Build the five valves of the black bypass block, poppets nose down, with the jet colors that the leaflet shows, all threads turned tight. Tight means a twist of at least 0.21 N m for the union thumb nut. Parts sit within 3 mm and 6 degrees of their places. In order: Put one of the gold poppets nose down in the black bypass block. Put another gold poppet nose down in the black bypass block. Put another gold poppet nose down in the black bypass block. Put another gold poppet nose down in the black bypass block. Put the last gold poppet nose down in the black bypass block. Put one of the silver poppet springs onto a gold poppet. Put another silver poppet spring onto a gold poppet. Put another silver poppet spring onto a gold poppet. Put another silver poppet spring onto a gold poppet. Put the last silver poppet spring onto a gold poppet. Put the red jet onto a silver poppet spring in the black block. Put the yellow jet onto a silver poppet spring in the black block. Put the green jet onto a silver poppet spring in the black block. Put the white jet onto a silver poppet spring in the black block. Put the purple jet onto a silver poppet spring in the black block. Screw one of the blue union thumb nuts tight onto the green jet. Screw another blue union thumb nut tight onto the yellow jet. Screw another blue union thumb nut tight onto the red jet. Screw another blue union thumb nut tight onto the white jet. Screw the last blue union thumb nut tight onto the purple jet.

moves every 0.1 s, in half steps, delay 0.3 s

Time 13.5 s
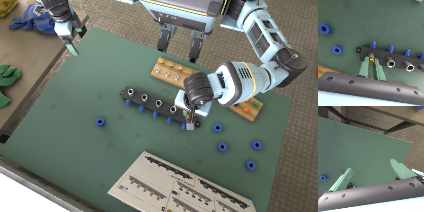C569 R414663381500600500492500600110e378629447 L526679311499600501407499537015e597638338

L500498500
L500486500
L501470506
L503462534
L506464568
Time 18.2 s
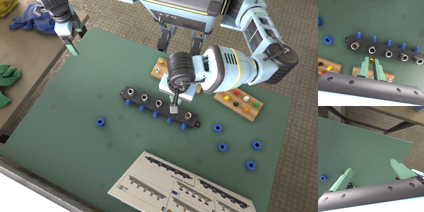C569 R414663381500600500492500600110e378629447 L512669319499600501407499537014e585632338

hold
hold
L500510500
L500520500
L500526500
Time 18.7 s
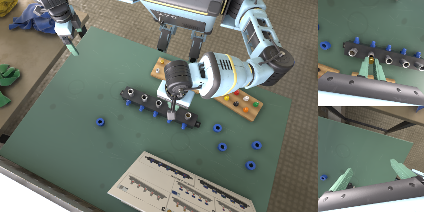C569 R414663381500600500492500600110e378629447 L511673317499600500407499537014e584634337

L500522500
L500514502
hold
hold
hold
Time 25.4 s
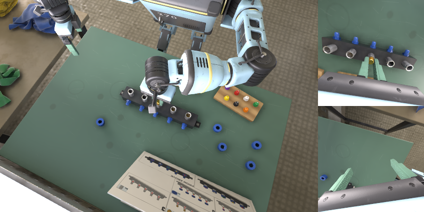C569 R414663381500600500492500600110e378629447 L497678323499600501407499537015e572635337

L500500500500500500513
hold
hold
hold
L500496500
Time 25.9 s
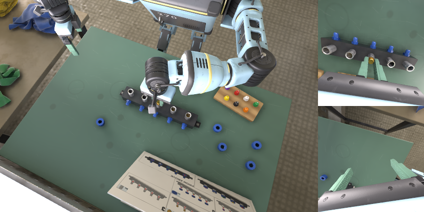C569 R414663381500600500492500600110e378629447 L497679323499600501407499537017e572635337

L500484500
L501470506
L509464533
L515468563
L523480586e528484502
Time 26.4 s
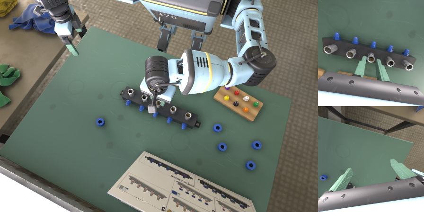C569 R414663381500600500492500600110e378629447 L497676323499600501407499537028e572635337

L527492602e532488501
L529504606e524490502
L527512608
L527520606
L527528602
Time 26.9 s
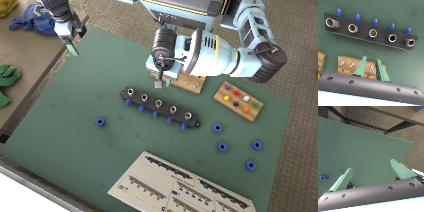C569 R414663381500600500492500600110e378629447 L501671341499600500407499537028e577630338

L524538588
L518544569
L510544541502500502500
L503536516
L500520502
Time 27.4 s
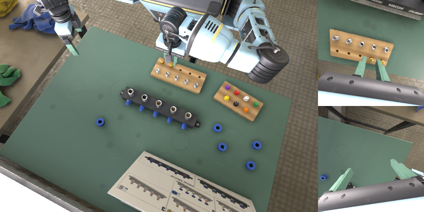C569 R414663381500600500492500600110e378629447 L509678370499600500407499537028e579631338

hold
hold
hold
L498516500
L498528500e496506498
L498528500e496506500
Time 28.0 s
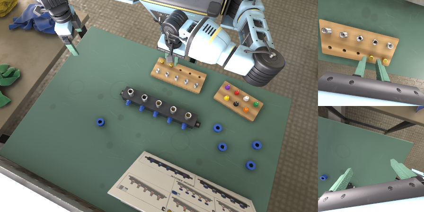C569 R414663381500600500492500600110e378629447 L509684373499600501407498537028e578635337

L500518500e496510500
hold
L500502500
hold
L500500500500500498481
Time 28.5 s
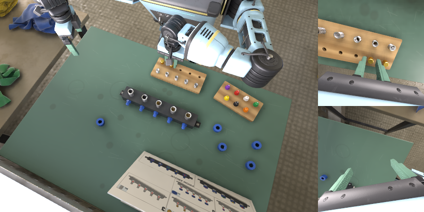C569 R414663381500600500492500600110e378629447 L509689373499600501407499537028e577637337

hold
hold
hold
hold
hold
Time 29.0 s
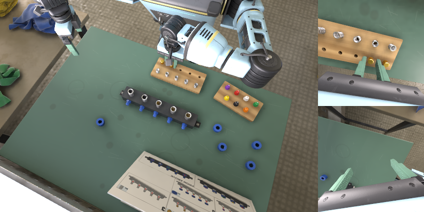C569 R414663381500600500492500600110e378629447 L509690373499600501407499537028e577637337

hold
hold
L500492500
L500474500500500500504
L493454487
L479438468
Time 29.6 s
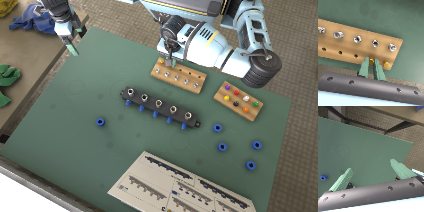C569 R414663381500600500492500600110e378629447 L509689373500600501407499537015e577637337

L465438445
L454446426
L446458412
L442466407e466482507
L442474405
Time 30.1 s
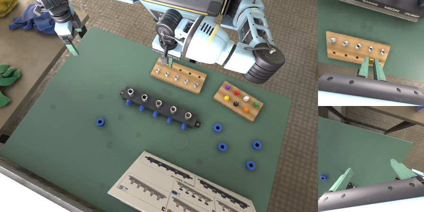C569 R414663381500600500492500600110e378629447 L504676364500600501407499537015e576631338

L442478405
L444492408
L449508418
L463522443
L482530471
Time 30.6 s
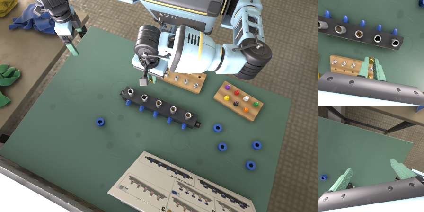C569 R414663381500600500492500600110e378629447 L489668339499600502407499537015e566628339

L495528492
hold
hold
hold
L500510500
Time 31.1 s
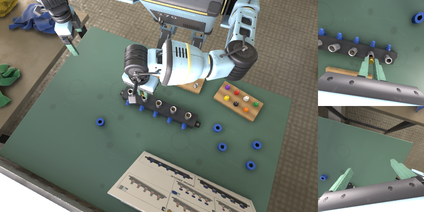C569 R414663381500600500492500600110e378629447 L483673329499600501407499537015e557632340

L500522500
L500526500
L500522500e502506498
L500512500e502502500
Le500500500
hold
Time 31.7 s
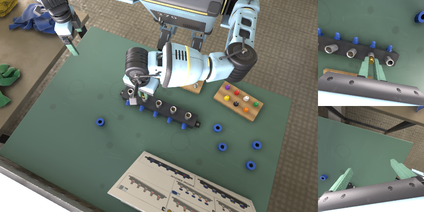C569 R414663381500600500492500600110e378629447 L483677329499600501407499537015e558634340

hold
L500500500500500500513
hold
hold
hold
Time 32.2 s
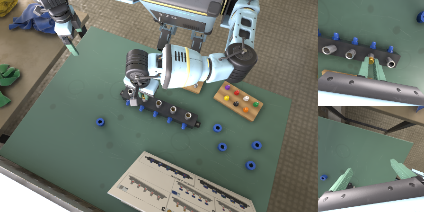C569 R414663381500600500492500600110e378629447 L483679329499600501407499537015e558634340

L500498500
L500486500
L501470506
L511464531
L521466562
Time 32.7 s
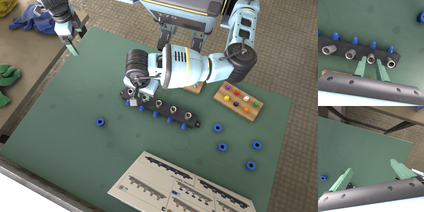C569 R414663381500600500492500600110e378629447 L483678329499600501407499537028e558634340

L529480584e532480497
L534494597
L537506603
L537512605
L535520601e512496499
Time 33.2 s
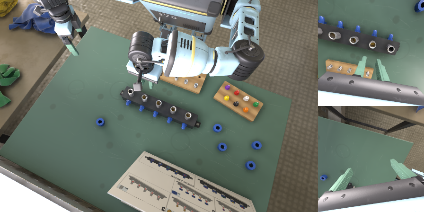C569 R414663381500600500492500600110e378629447 L486671341499600500407499538028e562630340

L535526599
L529536586500498500500
L524544566
L513544537502500500500
L505536514
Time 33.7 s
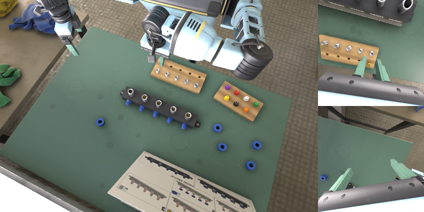C569 R414663381500600500492500600110e378629447 L496675368499600500407499537028e566629339

L500520502
hold
hold
L500516500
L500530500
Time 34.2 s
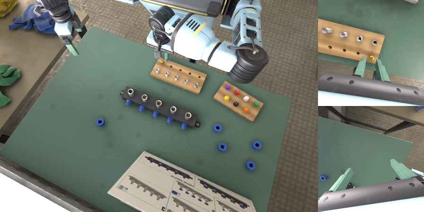C569 R414663381500600500492500600110e378629447 L499684377499600500407499537028e565633339

L500528500
L500518500
hold
hold
L498500500500500502481
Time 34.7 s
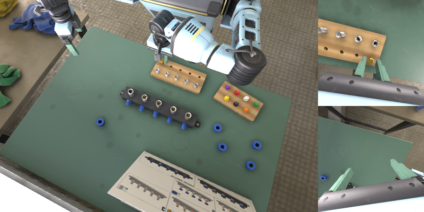C569 R414663381500600500492500600110e378629447 L499688377499600500407499537028e565636338

hold
hold
hold
L500498500
L500482500
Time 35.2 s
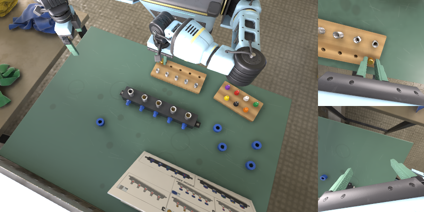C569 R414663381500600500492500600110e378629447 L498690377498600500407499537015e565636338

L500462498500500500504
L489448483
L475444466500500498500
L462448449
L452454434e479476510
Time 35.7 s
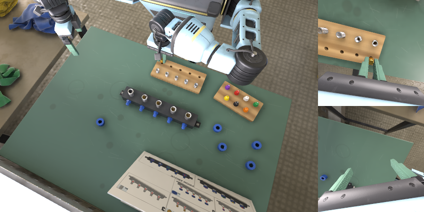C569 R414663381500600500492500600110e378629447 L498686377498600500407498537015e565634338

L446462426e475480510
L443470425
L443476425
L443480423
L443486421
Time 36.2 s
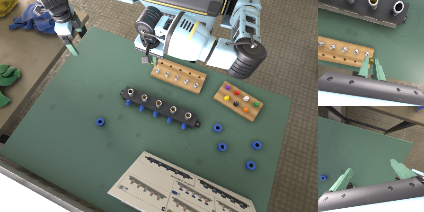C569 R414663381500600500492500600110e378629447 L490673365499600501407499537015e561628340

L443496423
L452510434
L464522449
L480528472e481506508
L493526491e498506500
